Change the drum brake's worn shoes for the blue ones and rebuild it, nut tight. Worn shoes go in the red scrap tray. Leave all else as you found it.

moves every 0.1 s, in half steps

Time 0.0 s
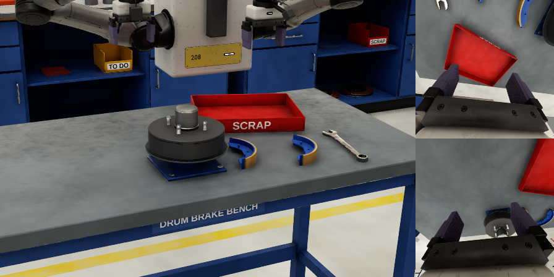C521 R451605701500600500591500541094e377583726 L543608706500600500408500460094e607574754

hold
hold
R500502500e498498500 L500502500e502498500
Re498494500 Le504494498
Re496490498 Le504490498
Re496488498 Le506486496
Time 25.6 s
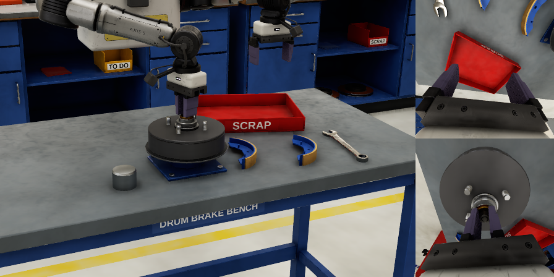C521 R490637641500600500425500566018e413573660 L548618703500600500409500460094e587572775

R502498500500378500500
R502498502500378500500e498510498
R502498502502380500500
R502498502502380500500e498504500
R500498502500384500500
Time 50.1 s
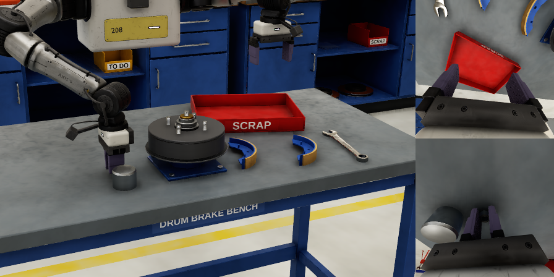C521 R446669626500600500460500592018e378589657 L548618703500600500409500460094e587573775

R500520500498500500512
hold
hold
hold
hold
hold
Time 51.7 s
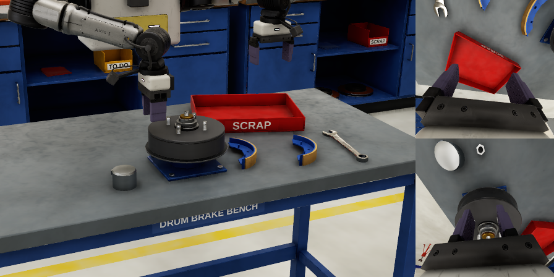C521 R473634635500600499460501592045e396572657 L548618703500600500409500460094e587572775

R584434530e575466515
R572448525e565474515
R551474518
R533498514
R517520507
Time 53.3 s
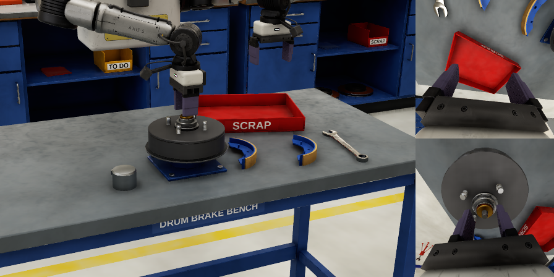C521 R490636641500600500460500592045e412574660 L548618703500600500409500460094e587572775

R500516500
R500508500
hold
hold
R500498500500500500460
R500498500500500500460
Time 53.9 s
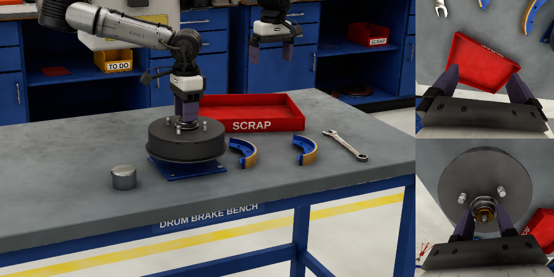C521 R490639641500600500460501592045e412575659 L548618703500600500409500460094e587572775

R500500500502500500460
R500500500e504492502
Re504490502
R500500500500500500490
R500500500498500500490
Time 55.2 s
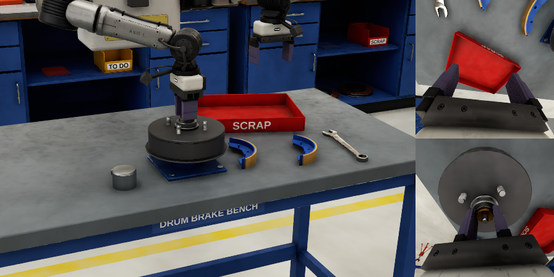C521 R490638641500600500460500592033e412573660 L548618703500600500409500460094e587572775

R496452498
R488454499
R470466498
R448484496
R423512493
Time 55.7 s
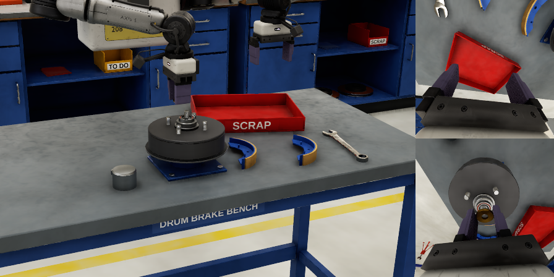C521 R484628641500600500460500592033e405568659 L548618703500600500409500460094e587572775

R407534492e415508488
R399552491e407512492
R397562491e408520496
R399572493e412530500
R405576493
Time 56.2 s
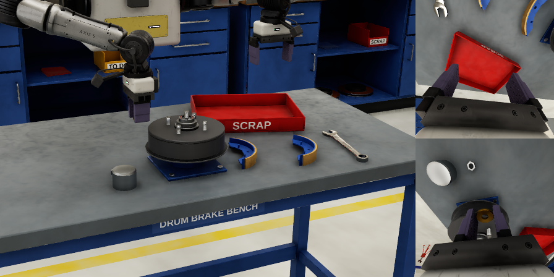C521 R461639639500600500460500592033e381573657 L548618703500600500409500460094e587573775

R411582492
R417586492
R431586495
R450580497e476534504
R474564498
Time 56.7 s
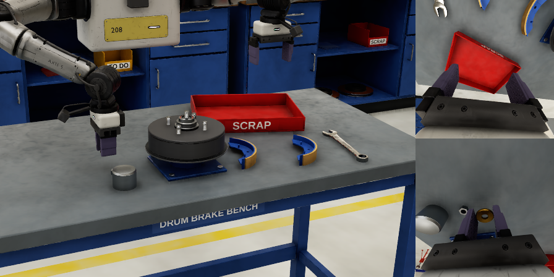C521 R438664638500600500460500592033e367584659 L548618703500600500409500460094e587573775

R492548497
R500532498
R500520500500500500512
hold
hold
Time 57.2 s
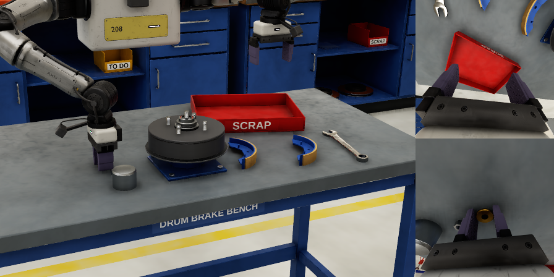C521 R437671637500600500460500592033e368588659 L548618703500600500409500460094e587572775

hold
hold
hold
hold
hold
R502478500500500500476 L485500485500500500460
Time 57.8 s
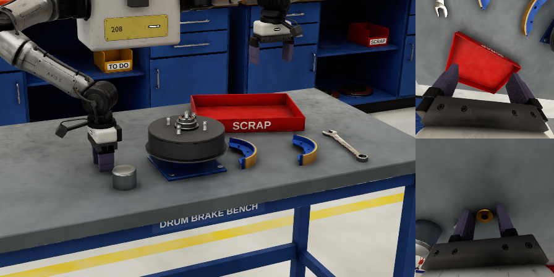C521 R437671637500600500460500592045e368588659 L548618703500600500409500460094e587572775

R504452500500498500500 L466502468500502500460
R516426495502492500500 L444502448498510500460
R530410492504484500500e516456497 L429504435494518500500
R553404488506474498500e536456494 L419504425492528503500
R573406487506466496500e552462492 L414506420492534503460
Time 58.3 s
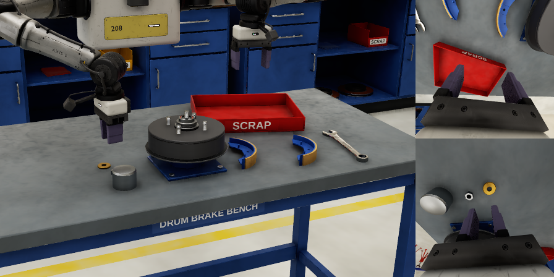C521 R446650635501600503447498585023e370579658 L531619687499600497403498475072e580571757

R587416486508460495500e572474491 L412508416492536501460
R595422483508456493500e584478492 L410510416490540501460
R603434481507454491500e594486495 L410514418490542501463
R607444481507452491500 L410518418488544501500
R601460483507454491500 L416524422488546499500e433514427
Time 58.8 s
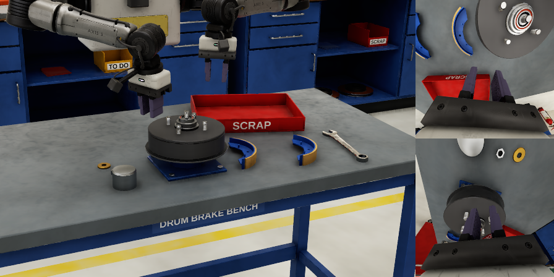C521 R472632631504599512417497556021e393574657 L507622665496599489401497512027e564574733

R591472486507458491500 L423530429488544499500e435514436
R567492489505468492500 L442536446490536499500
R544512493504478494500 L461542465492526499500
R520524497500488498500 L483542483494514498500
R506528500 L494536494
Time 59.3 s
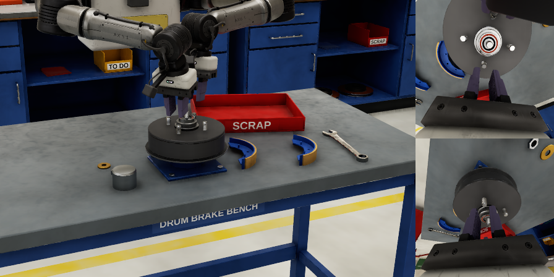C521 R485632628506598517407499536021e411578659 L495631655494599484407500536021e553580722

R500520500 L502522500
hold
hold
hold
hold
R502516506 L497514492
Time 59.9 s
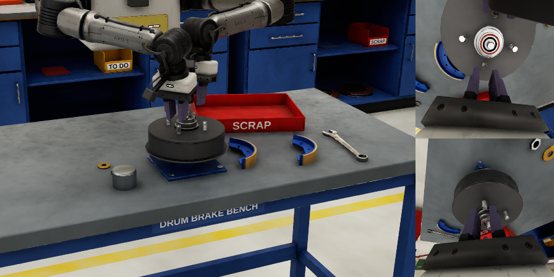C521 R485634628506599516407500536021e410579659 L495634655494598484407500536021e553581723

R505530512 L497530486
R505540514 L495540488
R503538510 L498536494
R502530504 L500528496
R500520502500500498479 L500520496500500500479
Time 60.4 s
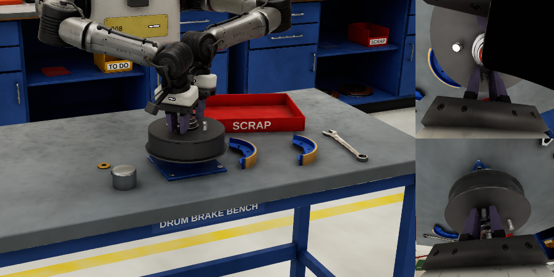C521 R486643631506599516407500536021e411584659 L495643652494598484407500536021e551586721

R502510506 L498510494
R503502510500500500500 L495504490
R505502514e502492500 L495500488
R507502516 L495500482
R510502521 L492498476
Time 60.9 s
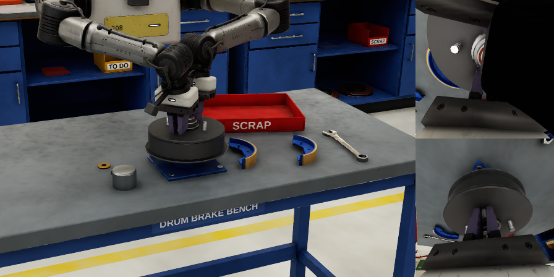C521 R486644631506599515407500537011e410584659 L494644652494599486407500536011e549587720

R510502525 L490498473
R512502527
hold
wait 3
R512496527 L488492473
R512488527 L488486473
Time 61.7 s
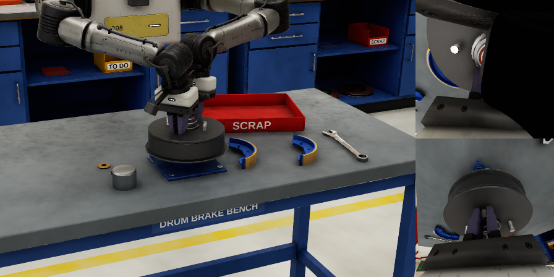C521 R486644631506599514408500538011e410584658 L495644652495599487407500537011e549587720

R512482527 L488478473
R512472525 L488470473
R512456525 L488452471
R512440525e500482500 L488436471e492462495
R512430525e502462502 L488426473
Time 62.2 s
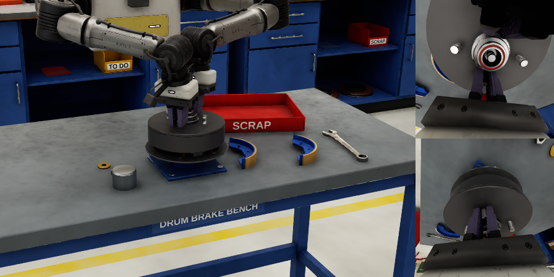C521 R486638632506599513408500539011e409582658 L495639652495599488407500537011e548584719

R512430525 L488426473
R512424525 L488420471
R512422525 L488418471
R512418525 L488414471
R512420525 L488416473
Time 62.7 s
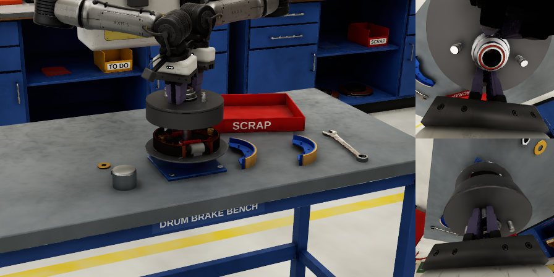C521 R485623632505599513408500539011e409573659 L493623652495599489407499537011e548576720

R508430532e492462505 L483426479
R497442542 L471438488
R472454556 L448448502
R452460565 L429456511
R445464570 L421460516e475472490
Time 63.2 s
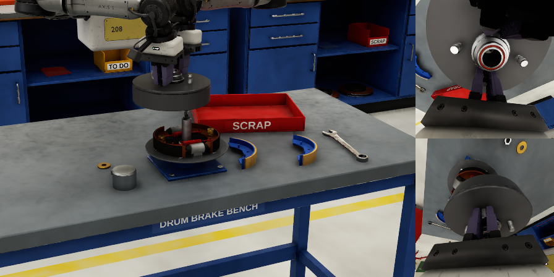C521 R474614638505599512408500538011e397566658 L483615659495599489407500537011e546571719

R445470570 L421464518e471470488
R445476572 L421472518e467474486
R443482572 L421478518
R441488572e428494509 L419484518
R443494570e431498511 L419490516
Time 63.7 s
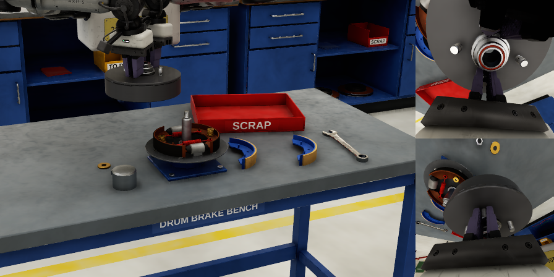C521 R456614650505599512407500538011e375564660 L464614671496599489407500537011e539566716

R445502568e433502513 L421498516
R447510568e435508515 L423506513
R448522566e439516514 L427518511
R454532561e445520514 L432528509
R464546555 L442540500
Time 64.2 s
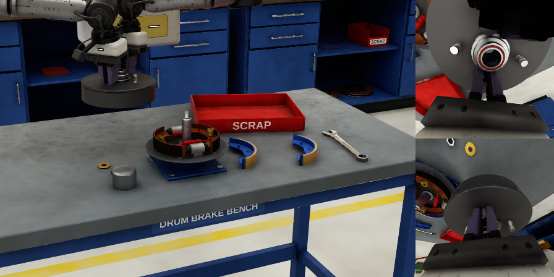C521 R439623661505599511407500537011e357568664 L447623682496599489407500536011e528569711

R477556546 L455550493
R493558537 L471554484
R504556530 L482550475
R510550525 L488546471
R512546523e510524493 L490542469
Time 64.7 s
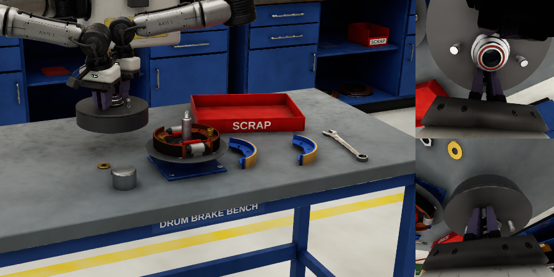C521 R435641664505599511407500537011e353577664 L443642684496599488407500537011e523579708

R512544521e512520493 L492540468
R514544521e516518493 L492538468
R514542523e514526493 L492538468
R514538523e512528495 L492532468
R514524523e510520495 L492520468
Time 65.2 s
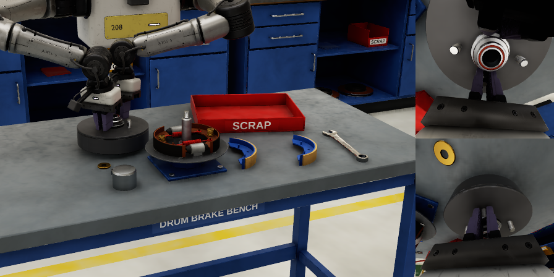C521 R435656664505599512407500537011e355583663 L443657685496599489407500537011e522588707

R514514521e508510495 L492508467
R514502521e508502495 L492498467
R514504521e508506497 L492502467
R514504523 Le500500500
hold
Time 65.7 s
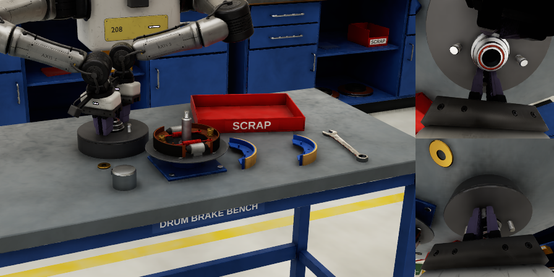C521 R435658664505599513407500537011e356585663 L443658684496599490407500536011e522590707

hold
hold
R511504517508498497514 L494502474486498505514
R509504509 L499502482
R504504504 L501502488
R504504498 L502502494
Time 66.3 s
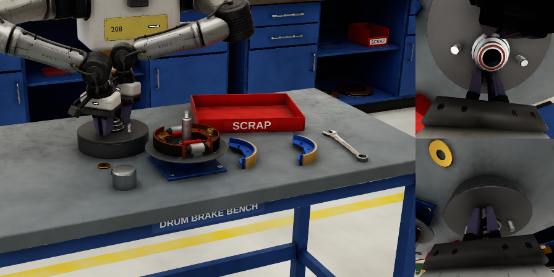C521 R435658664505599514407500537012e356585662 L443658684495599487407500536021e522590708

R502504496 L502502498
hold
hold
hold
hold
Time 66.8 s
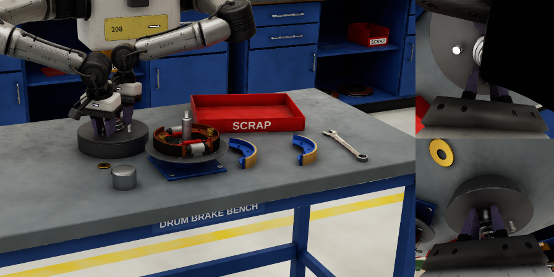C521 R435658663506598516407500536025e356585663 L443658684494598484407500536025e523590708

R498482500 L500478500
R500460500500502500534 L502456500
R508448495498508502500 L512444499502496500500
R519450491498520504500e502486498 L530448502504490502500e531462510
R543452479501548508500e537474487 L563452508506480502500
